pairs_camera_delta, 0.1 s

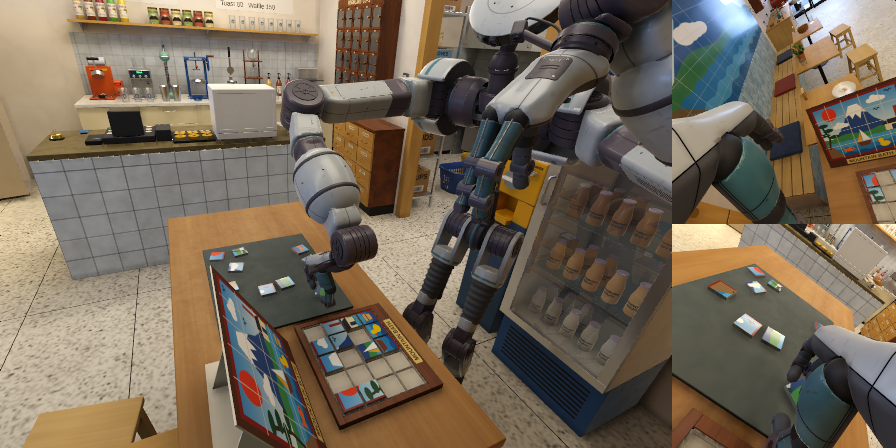R -46 196 954, -5 88 47, -47 -43 77, 29, tips 24 24 134, 25 92 135, 8 54 92. L 211 -45 453, -5 88 47, 75 -28 60, 119, tips 22 14 152, 30 -130 154, 6 -130 154. Base. Camera 666, 5 -88 -47

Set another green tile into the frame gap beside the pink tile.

R: position x=-49 y=-21 z=+35 rotation rx=+0.5 ry=-1.8 rz=-0.7 grip=+1 thumb thumb_x=+0 thumb_y=+0 thumb_z=+0 index index_x=+0 index_y=+0 index_z=+0 middle middle_x=+0 middle_y=+0 middle_z=+0 | L: position x=+0 y=+0 z=+0 rotation rx=+0.0 ry=+0.0 rz=-0.1 | base forward=+0 left=+0 turn_left=+0.0
